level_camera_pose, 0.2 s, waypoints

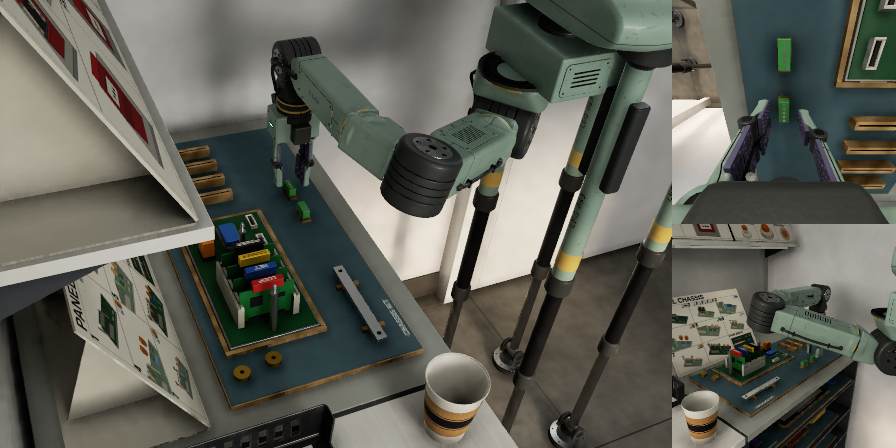R -18 872 1175, -1 100 0, -91 0 -41, 35. Base. Camera 932, 5 64 76, 100 -8 0
R495718544499600500409500459035 B500500500

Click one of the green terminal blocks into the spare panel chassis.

R495722544500600500409500459035
